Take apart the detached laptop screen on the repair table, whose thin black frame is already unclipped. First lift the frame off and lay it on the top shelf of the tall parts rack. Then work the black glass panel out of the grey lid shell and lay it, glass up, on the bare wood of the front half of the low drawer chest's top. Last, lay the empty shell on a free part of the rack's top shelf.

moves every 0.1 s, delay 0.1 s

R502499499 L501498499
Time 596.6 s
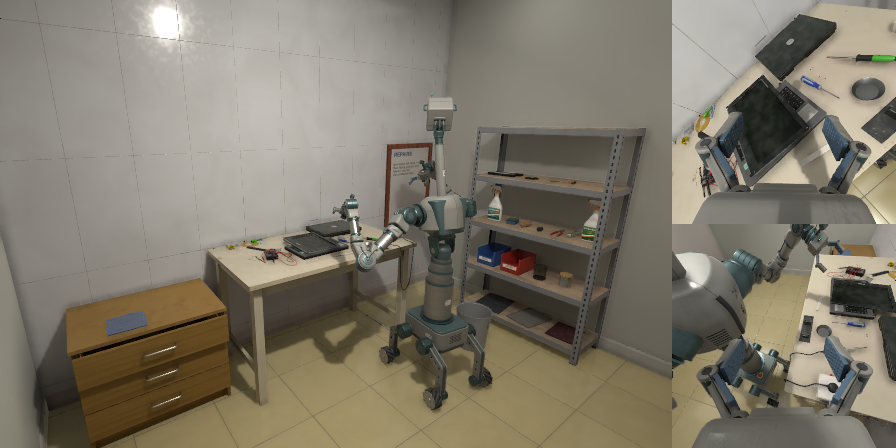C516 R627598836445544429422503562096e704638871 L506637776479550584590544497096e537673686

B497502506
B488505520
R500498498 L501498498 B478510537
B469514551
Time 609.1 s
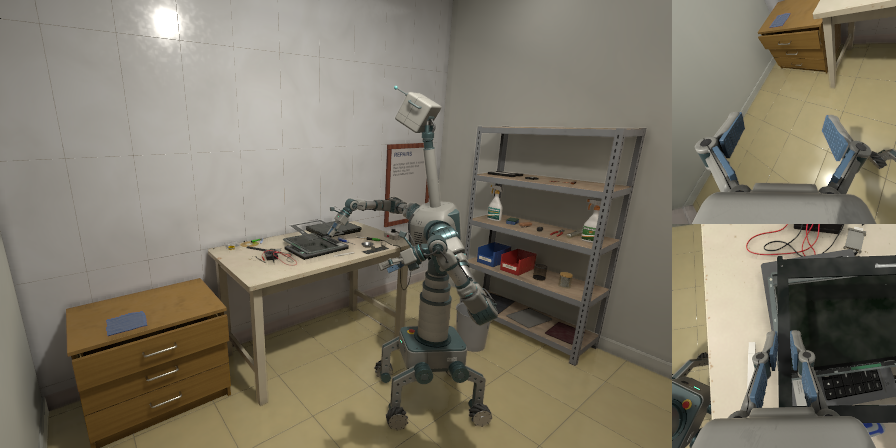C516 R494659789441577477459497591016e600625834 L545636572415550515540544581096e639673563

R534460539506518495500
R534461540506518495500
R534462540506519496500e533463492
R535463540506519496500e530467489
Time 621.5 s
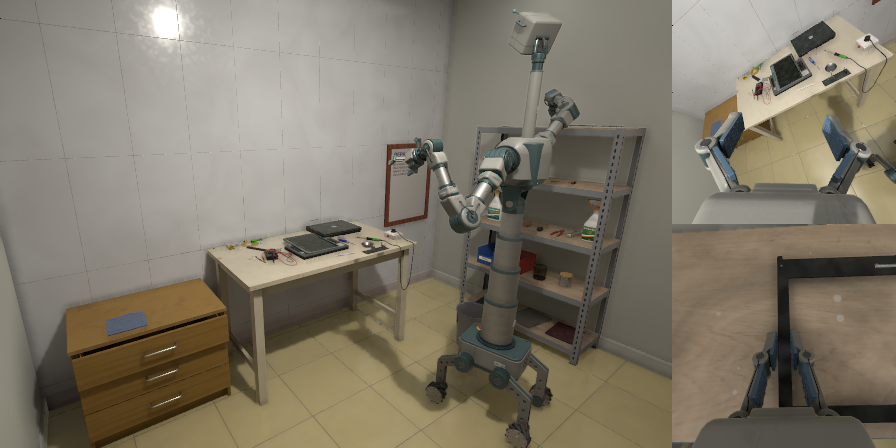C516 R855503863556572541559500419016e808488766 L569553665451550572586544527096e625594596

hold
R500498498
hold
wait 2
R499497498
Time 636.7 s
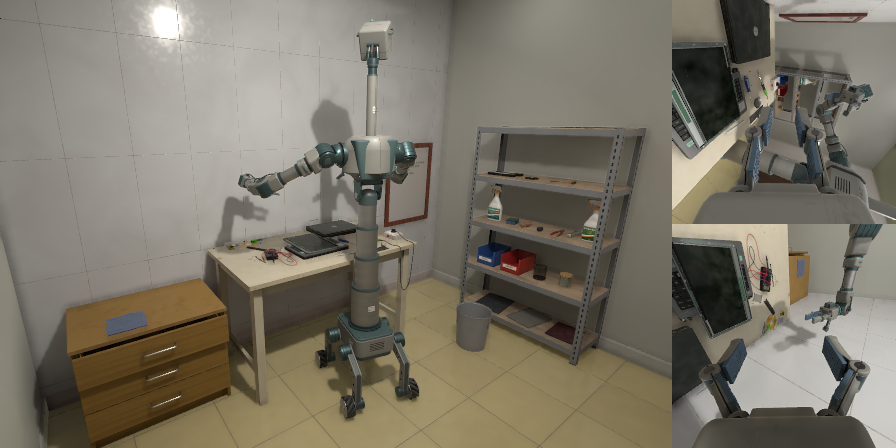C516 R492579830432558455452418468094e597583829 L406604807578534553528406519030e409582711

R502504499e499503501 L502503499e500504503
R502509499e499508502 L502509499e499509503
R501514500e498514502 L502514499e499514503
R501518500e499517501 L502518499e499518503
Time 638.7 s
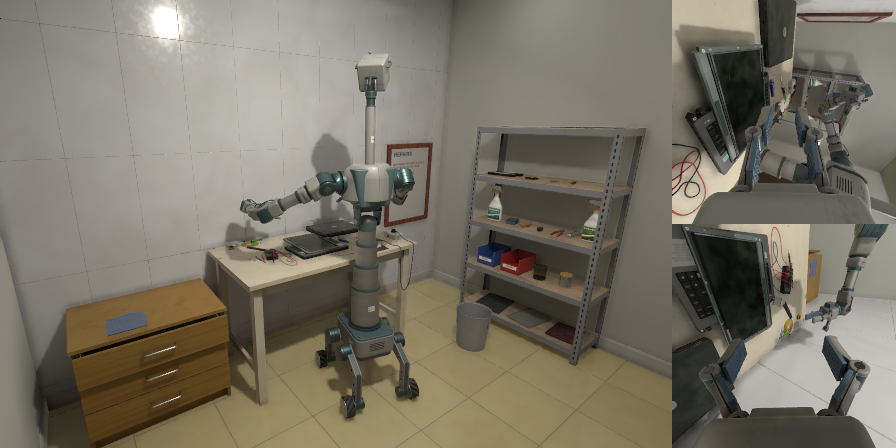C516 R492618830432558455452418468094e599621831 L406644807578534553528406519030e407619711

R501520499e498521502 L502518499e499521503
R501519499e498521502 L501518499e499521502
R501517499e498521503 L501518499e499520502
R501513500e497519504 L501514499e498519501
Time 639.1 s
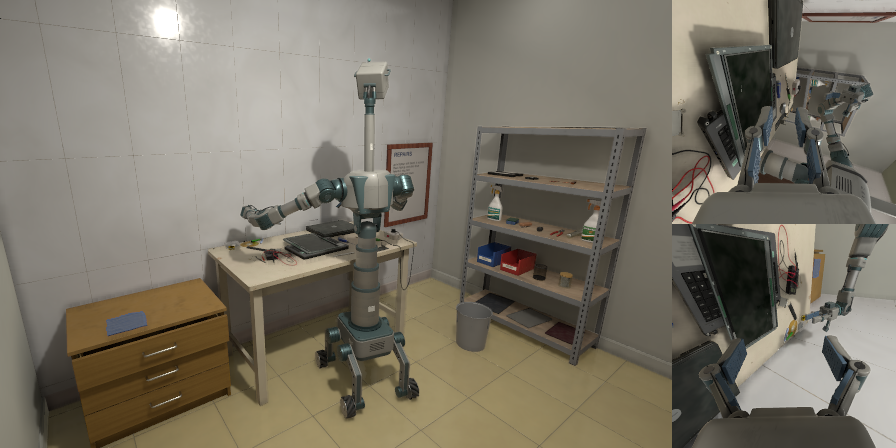C516 R492628830432558455452418468094e599630832 L406653807578534553528406519030e407627710

R502508499e497513504 L501508499e498514501
R502503499
hold
hold
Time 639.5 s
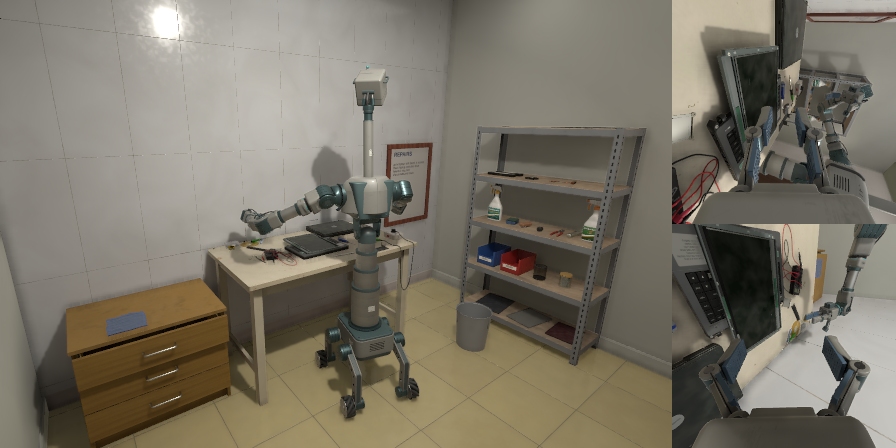C516 R492631830432558455452418468094e599633833 L406656807578534553528406519030e406630710

hold
hold
L502503500
L502508500
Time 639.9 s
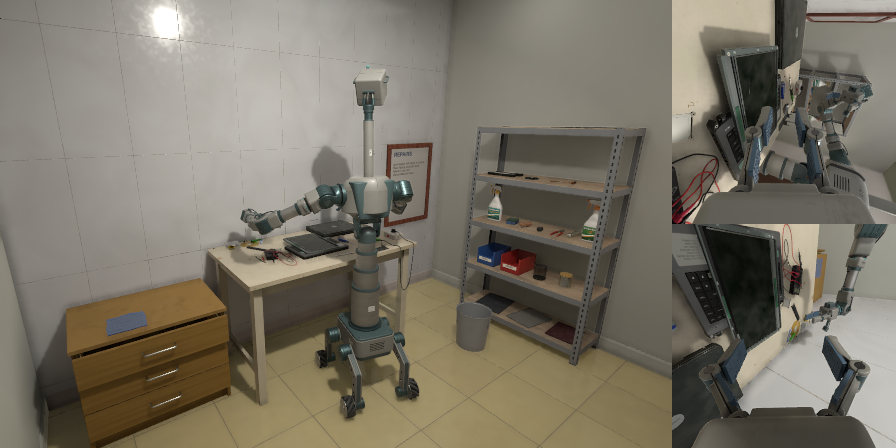C516 R492631830432558455452418468094e599634832 L406657807578534553528406519030e406631710

L503516501
R501499499 L503523503
L503530505
L503534505
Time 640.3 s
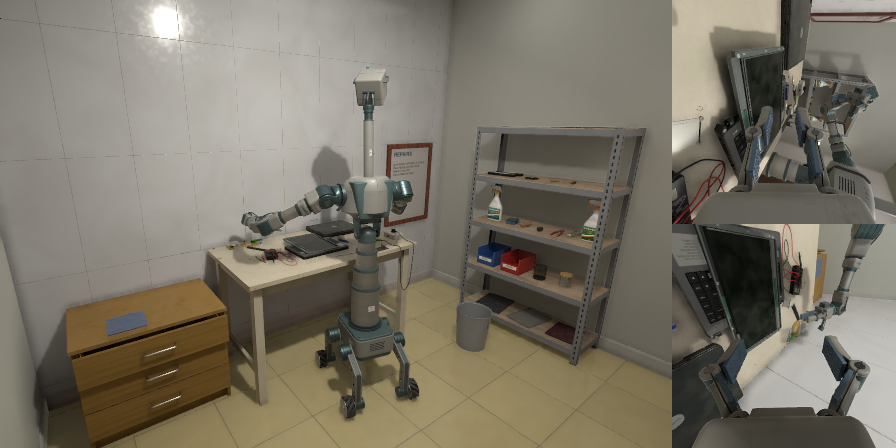C516 R492631830432558455452418468094e599634832 L407665808578534553528406519030e408635713

L503533504
L502526503
L502517502
L502510501
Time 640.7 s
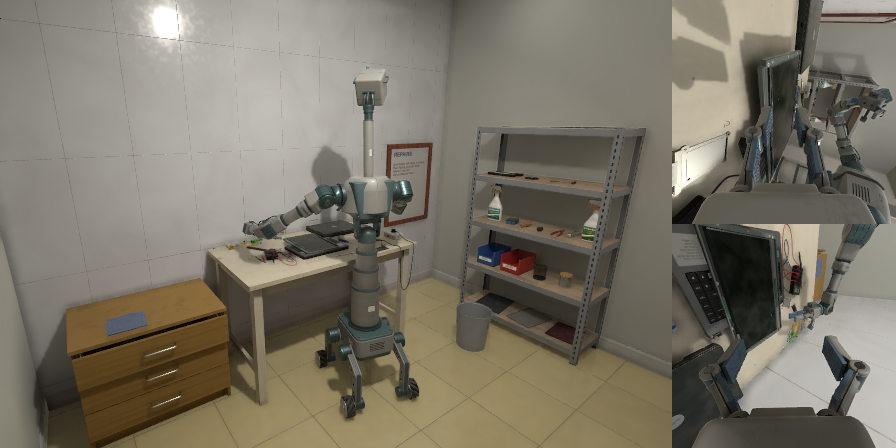C516 R492631830432558455452418468094e599634832 L407679810578534553528406519030e411640719

L502504500
hold
hold
hold
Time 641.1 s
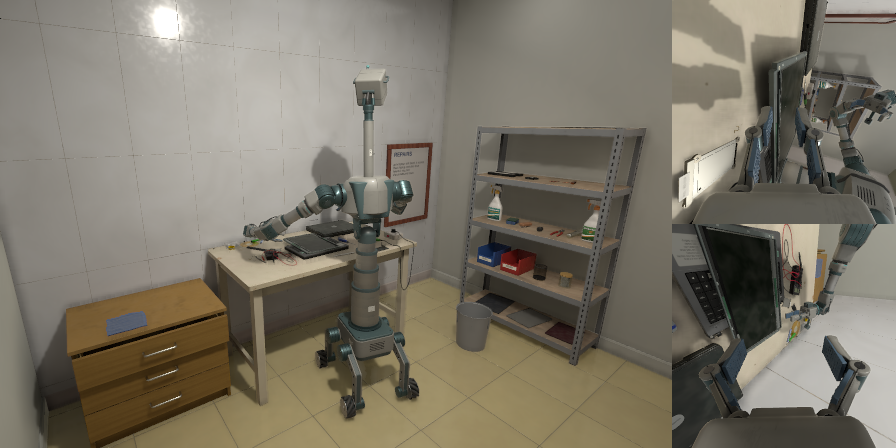C516 R492631830432558455452418468094e599634832 L407681810578534553528406519030e412641719

R500499499 L502500500
R499500498 L503503501
R497501497 L505506502
R496502496 L506509503
R494503496 L508509504
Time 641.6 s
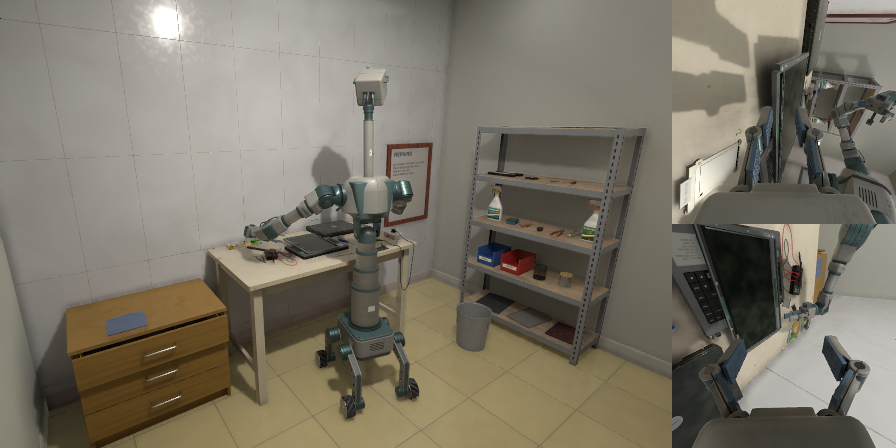C516 R491632829432558455452418468094e598634832 L408684811578534553528406519030e413642721

R493504495 L511507505
R493504495 L512504506
R493504495 L513501506
R493504494 L513498507
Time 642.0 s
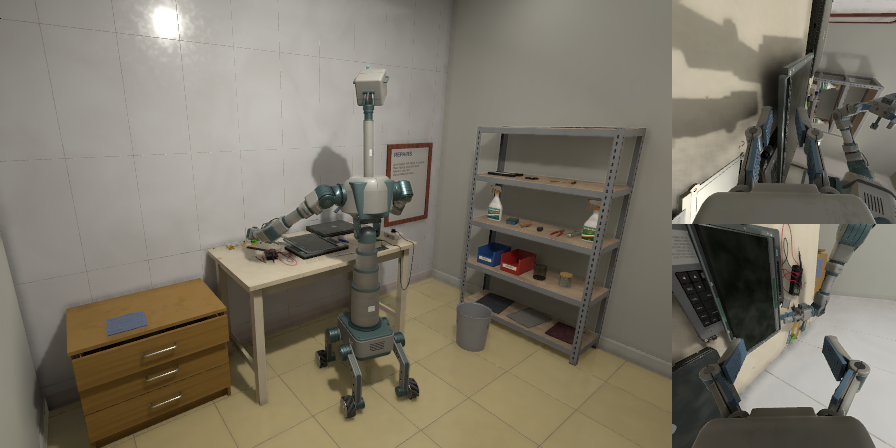C516 R488634827432558455452418468094e595635832 L412687814578534553528406520030e414644722

R493504494 L513498506
R494503495 L509498504
R495502496500499500500 L506497502
R497501497 L503494501
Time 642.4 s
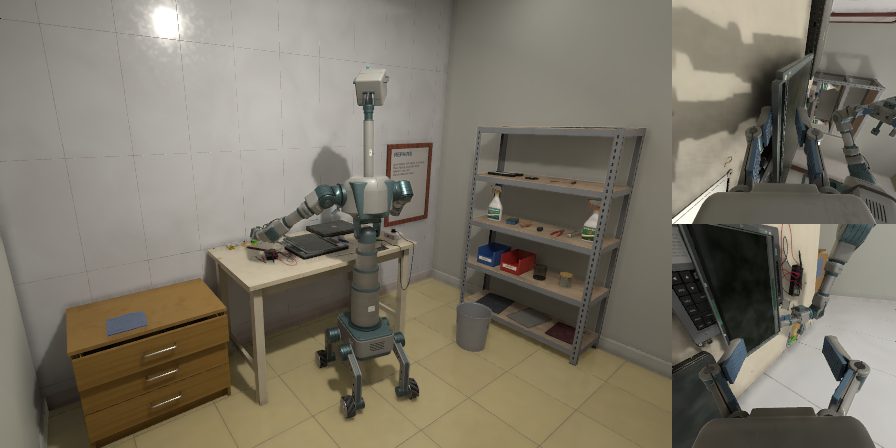C516 R484636825432558455452418468094e592636831 L416687816578534553528406520030e415645722

R499500498 L502490500500500500493
L502485499
R501499499 L502480499501499500486
L503476500
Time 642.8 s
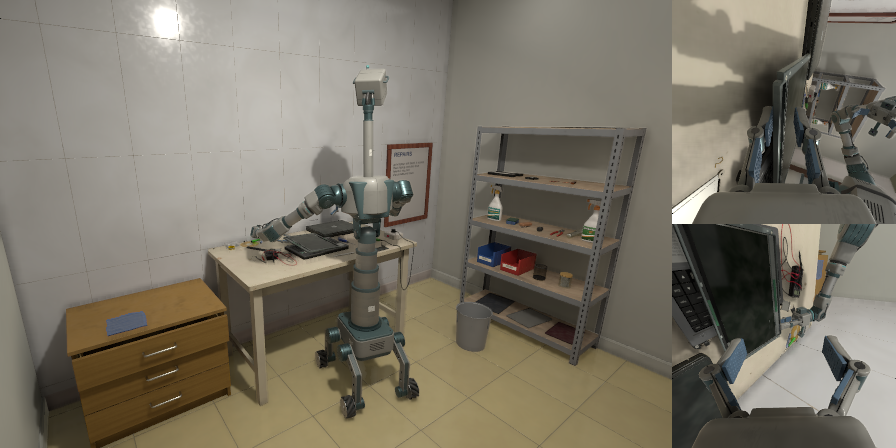C516 R483637825433558454452418468094e592636831 L417684817578534553528406520022e413643720

L504472501500500500497
L506472502499500501500
L507472503498500503486
L508472503497500505500
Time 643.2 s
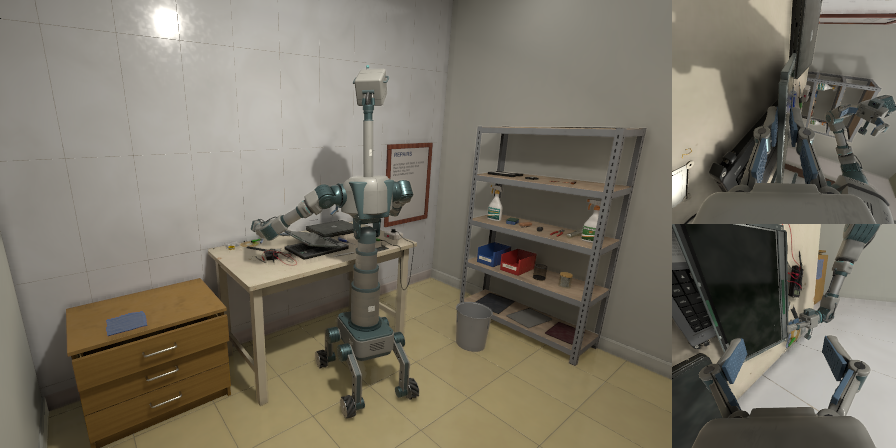C516 R483637825432558454452418468094e592636831 L419672818577537553530407521008e410639717

L509473504496500506500
L508477504495500507500
L507480503496500506500
L505485502497500504500
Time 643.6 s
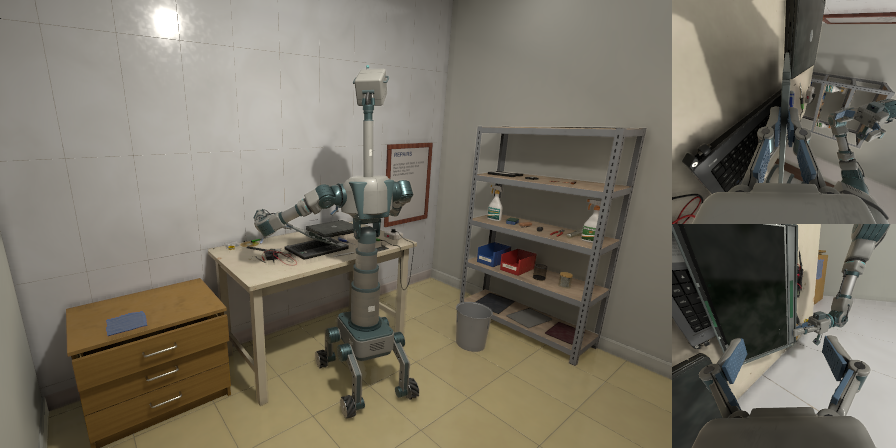C516 R483637825432558454452418468094e592636831 L421663820573547550538412527008e407632716

L504490501499501502500
L502494500
L502497499500500499500
hold
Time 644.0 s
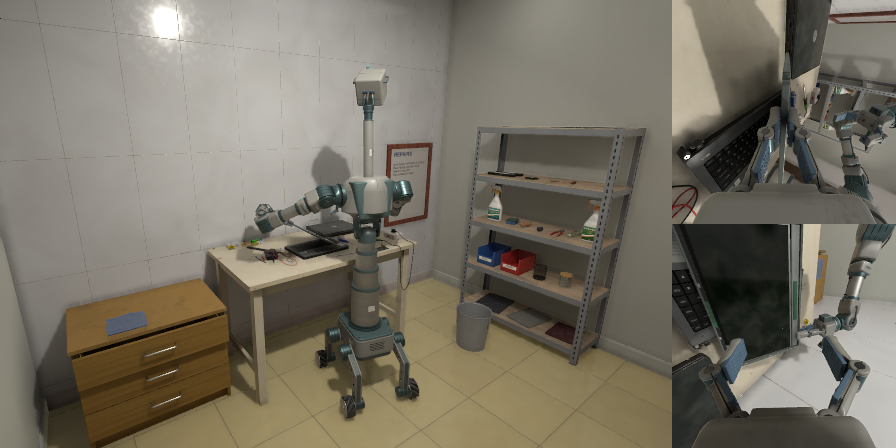C516 R483637825433558454452418468094e592636831 L422661821571551549542414528008e406631717

hold
L503493500499500500500
L505489501498500502500
L509483504495500506500
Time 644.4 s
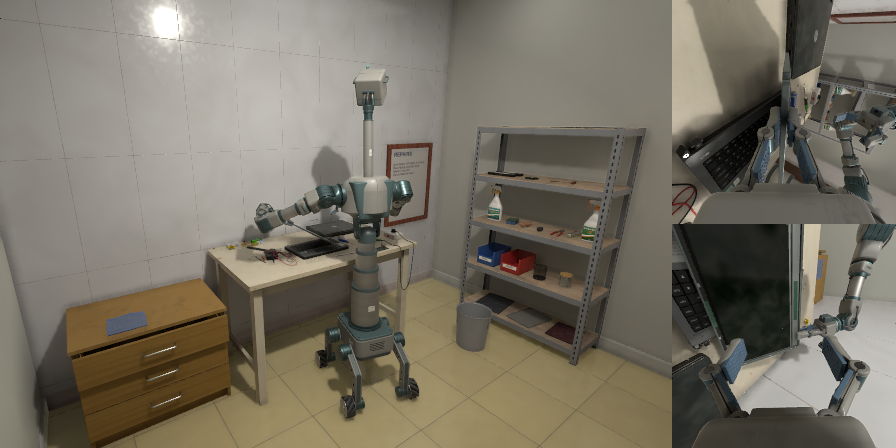C516 R483637825433558454452418468094e592636831 L423659821570553548544415530008e406630717

L514477507493500509500
L519472511492501512500
L522470513490501514500
L524470515490500515500
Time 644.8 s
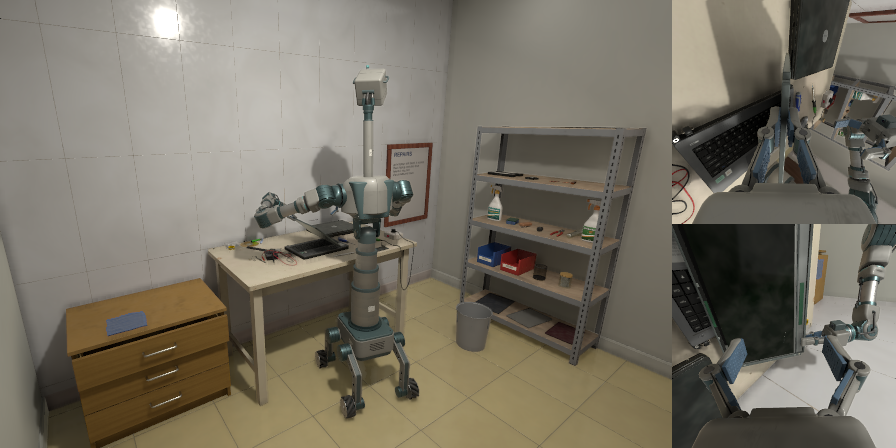C516 R483637825433558454452418468094e592636831 L430649826559571540558429540008e404624726

L525471516490500515500
L527474517490500515500
L528476518490499515500
L530479518490499515500
